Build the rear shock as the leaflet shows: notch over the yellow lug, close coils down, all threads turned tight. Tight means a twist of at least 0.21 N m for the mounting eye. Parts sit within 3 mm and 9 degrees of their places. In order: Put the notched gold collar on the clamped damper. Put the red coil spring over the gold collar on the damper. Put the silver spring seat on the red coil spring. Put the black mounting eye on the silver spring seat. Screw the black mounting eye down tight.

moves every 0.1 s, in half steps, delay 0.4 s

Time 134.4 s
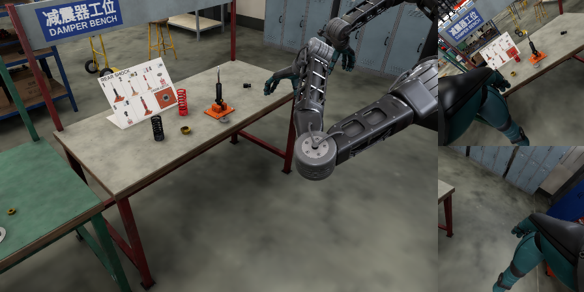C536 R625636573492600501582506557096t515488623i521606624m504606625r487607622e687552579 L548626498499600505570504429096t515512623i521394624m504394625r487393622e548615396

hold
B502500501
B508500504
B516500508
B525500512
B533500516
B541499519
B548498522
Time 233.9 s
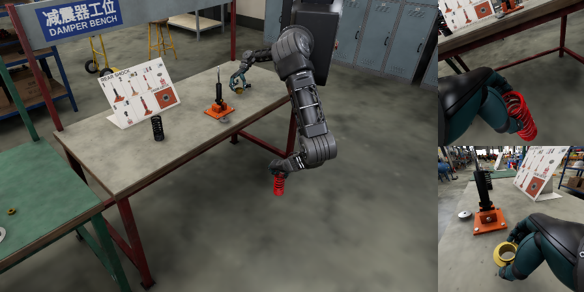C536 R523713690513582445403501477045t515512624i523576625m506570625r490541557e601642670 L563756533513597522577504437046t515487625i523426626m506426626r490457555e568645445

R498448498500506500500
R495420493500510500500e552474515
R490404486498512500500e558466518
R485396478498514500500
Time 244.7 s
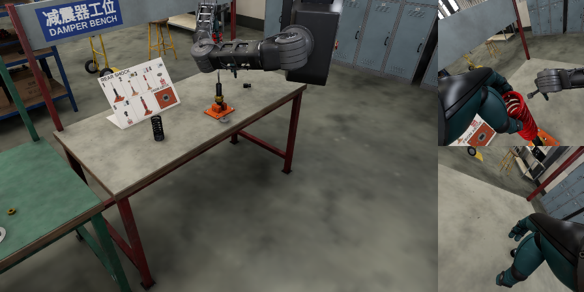C536 R516691702510599500490501600076t515501624i524592625m507593625r490540566e604649663 L488617648520597510521506402046t514487625i523426626m506426626r490457555e479600534

L500588500
L500580500
L500568500
L500568500
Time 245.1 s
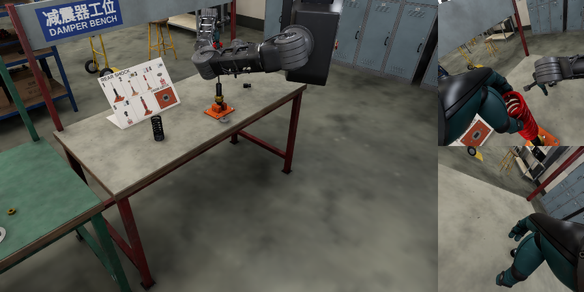C536 R516691702510599500490501600076t515501624i524592625m507593625r490540566e604649663 L488633649520597510521506402046t516487625i523426626m506427626r490457555e480607533

L498574500
L500570500
L500552502
L500528502
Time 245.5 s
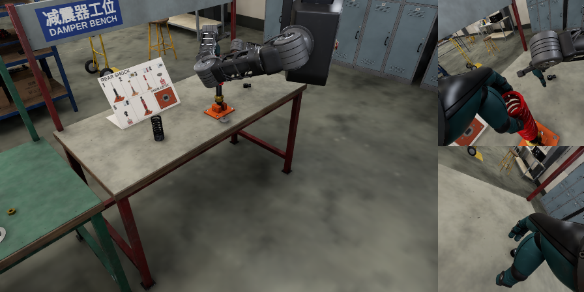C536 R516691702510599500490501600076t515501624i524592625m507593625r490540566e604649663 L488650649520597510521506402046t516487625i523426626m506427626r490457555e482615531

Lt502465491
hold
hold
hold
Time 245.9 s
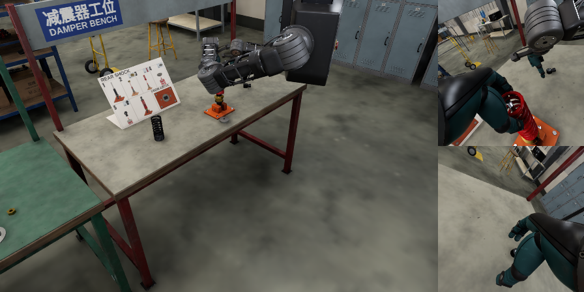C536 R516691702510599500490501600076t515501624i524592625m507593625r490540566e604649663 L488664649520598510521505402046t516487625i523426626m506427626r490457555e485621530

L498496500
L496494501
L496494501
hold
hold
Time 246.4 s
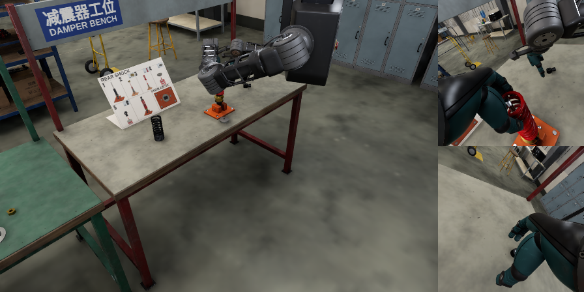C536 R516691702510599500490501600076t515501624i524592625m507593625r490540566e604649663 L488664649520598510521505402046t515487625i523426626m506427626r490457555e485622530

L498502498502500500500
L499508496
L501512496
L502510500
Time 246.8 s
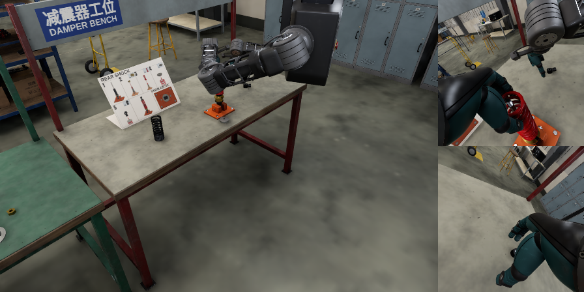C536 R516691702510599500490501600076t515501624i524592625m507593625r490540566e604649663 L488664649520598510521505402046t515487625i523426626m506427626r490457555e485622531

L500510500
L498508500
L498504500
hold
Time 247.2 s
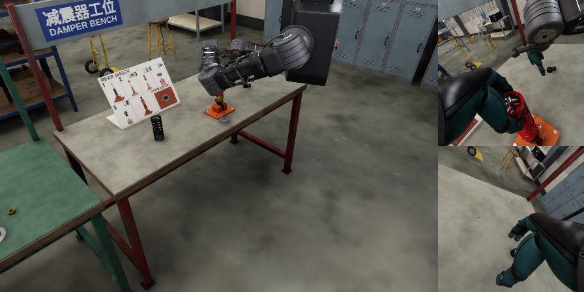C536 R516691702510599500490501600076t515501624i524592625m507593625r490540566e604649663 L488666648520597511521506402046t515487625i523426626m506427626r490457555e485623530

hold
hold
L500502500t500482497i499509498m500508497
L500500500t500501500i500501500m500501500
Lt500502500i500498500m500498500
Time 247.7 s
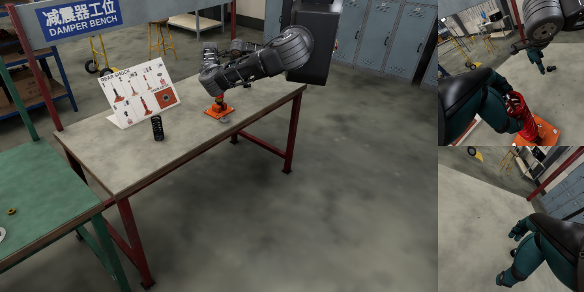C536 R516691702510599500490501600076t515501624i524592625m507593625r490540566e604649663 L488668648520597511521506402046t515487625i523426626m506427626r490457555e486624530

L498498500t500503500i500496500m500496500
Lt500507500i500489500m500488500r500501503
Lt500514499i500483499m500481499r500502506
Lt500509500i500487500m500486500r500503507
Lt500503500r500501506
Lm500499500r500500504
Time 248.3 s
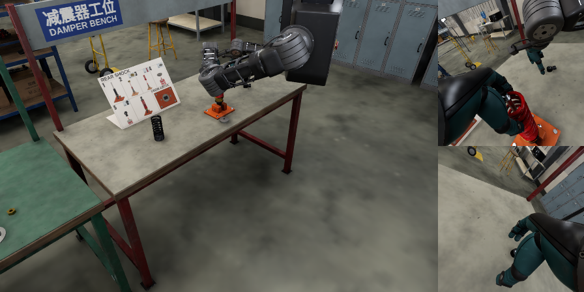C536 R516691702510599500490501600076t515501624i524592625m507593625r490540566e604649663 L488668648520597511521506402053t515491625i524423626m506423626r490457556e486624530

Lr500500503
L500502500e496494499
L502502500t500499500
hold
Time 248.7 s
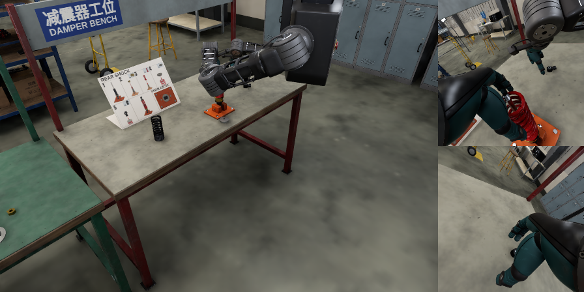C536 R516691702510599500490501600076t515501624i524592625m507593625r490540566e604649663 L488668648520597511521506402078t515500624i524408626m506407626r490460563e486624530

hold
hold
R506494517 L494476497
R513490536 L491448493
